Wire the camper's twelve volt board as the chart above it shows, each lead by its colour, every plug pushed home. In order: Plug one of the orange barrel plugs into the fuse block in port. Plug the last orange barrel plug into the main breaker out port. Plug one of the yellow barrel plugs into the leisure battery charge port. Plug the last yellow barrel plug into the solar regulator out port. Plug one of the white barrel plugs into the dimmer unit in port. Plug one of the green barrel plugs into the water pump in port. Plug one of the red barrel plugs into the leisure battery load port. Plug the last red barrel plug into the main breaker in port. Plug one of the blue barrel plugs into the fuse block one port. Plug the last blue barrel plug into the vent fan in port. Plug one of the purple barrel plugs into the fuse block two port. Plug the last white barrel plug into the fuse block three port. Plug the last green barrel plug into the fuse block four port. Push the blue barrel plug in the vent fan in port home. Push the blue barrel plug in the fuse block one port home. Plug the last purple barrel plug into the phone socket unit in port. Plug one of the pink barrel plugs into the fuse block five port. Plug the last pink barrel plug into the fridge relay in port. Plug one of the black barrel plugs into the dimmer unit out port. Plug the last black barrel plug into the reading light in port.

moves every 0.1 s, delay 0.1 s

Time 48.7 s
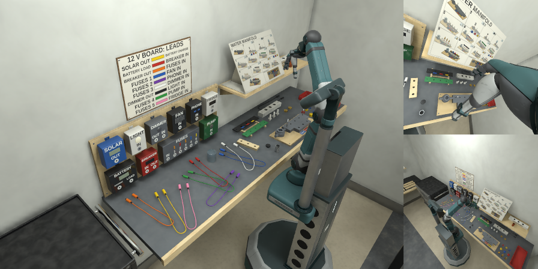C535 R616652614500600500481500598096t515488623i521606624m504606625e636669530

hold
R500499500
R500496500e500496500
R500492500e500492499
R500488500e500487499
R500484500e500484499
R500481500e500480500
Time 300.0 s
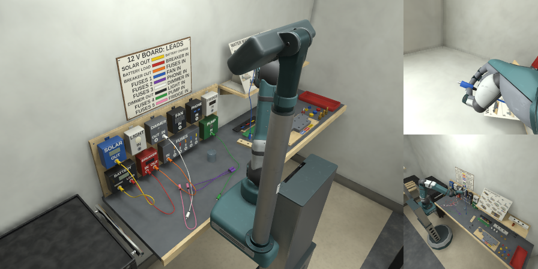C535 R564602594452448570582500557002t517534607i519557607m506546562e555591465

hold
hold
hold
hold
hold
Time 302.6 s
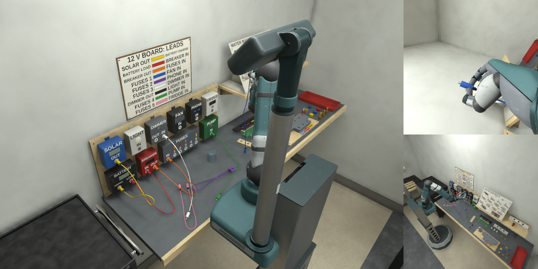C535 R556639588449450570579503561002t517534607i519557607m506545563e554597482

R461534469486491504500t502514493i503487492
R457533468483490504500t502516492i503486491
R456536473480490501500
R455539479477490498500t502515492
R454543484475490494500
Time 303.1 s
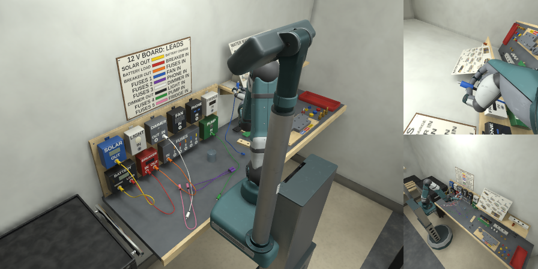C535 R536660573439468573568526569002t517535606i519557607m506546563e549594473

R455546486474489491500
R457546484474489489500
R461546480475489487500
R469549480480488480500
R479552483486485473500
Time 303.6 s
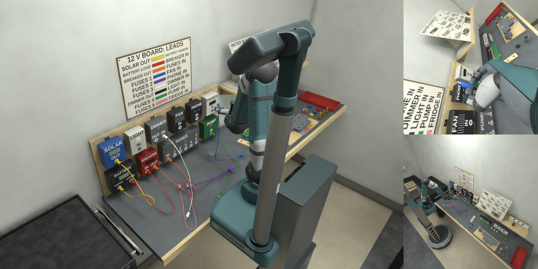C535 R514686564424512565562544565002t517535606i519557607m506546563e545593470

R488555485491482468500
R493556485495480466500
R496556485497477466500
R495557487497476467500
R488557491494478474500
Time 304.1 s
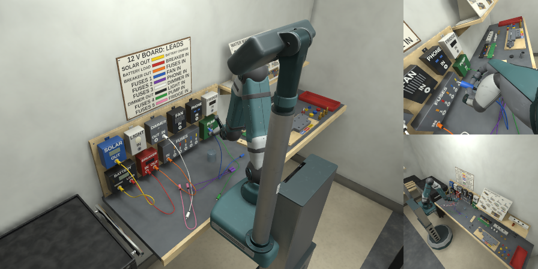C535 R509717555430563534555517582002t517535606i519557607m506546563e540600485

R479556496490483482500
R467551506485493495500
R457545514481504504500
R451541518480511508500
R450539519480515509500
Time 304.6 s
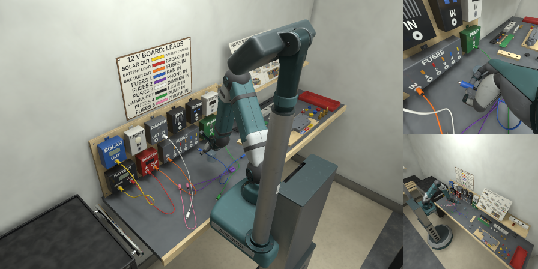C535 R494745556437577506545531584002t517535606i519557607m506546563e526617501

R452537519481516507500
R455534519483515505500
R463526518488511503500
R472517518493507501500
R481509515
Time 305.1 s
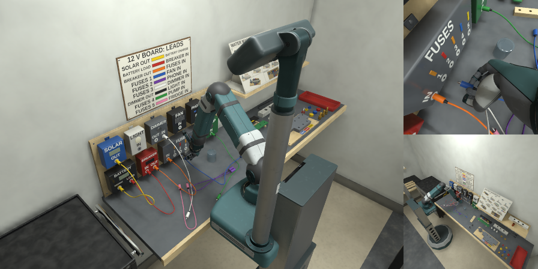C535 R469763567430572500559557558002t517535606i519557607m506546563e513635508

R488505511499500500500
R494502506t502513493i502487492
Rt502509496i502491495m500500499
Rt502506497i501493496
hold
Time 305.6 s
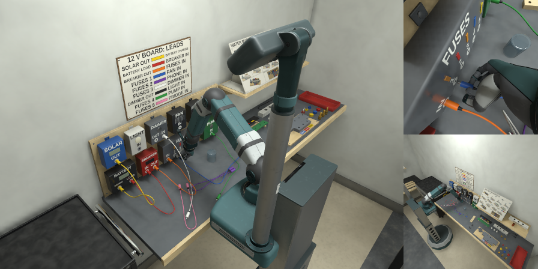C535 R466765570430572499559558557002t517534607i521557607m506546563e512638509

hold
Ri500493496
R500500500500501500500
R500500500498503500500
R499501500495505499500
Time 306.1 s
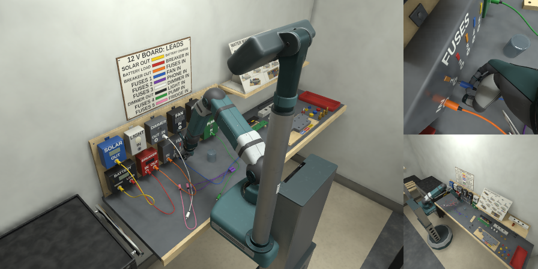C535 R466765570430572500559558556002t518534607i519557607m506546562e512638509

R498501500493506499500
R497501501493506498500
R496501502
R496500503
R496500504
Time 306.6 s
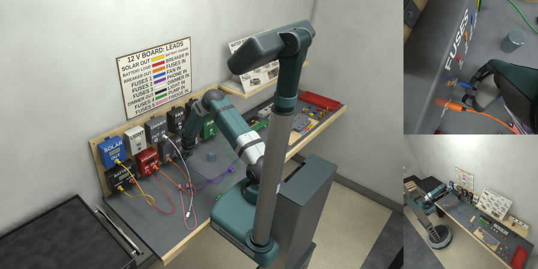C535 R464765570431573498564562546002t518534607i519557607m506546562e511640510

R496499504
R497499504500500500500t502508497
Rt502510496i502491495m500500501
Rt502511495i502490494
R498500502t503513494i502488493
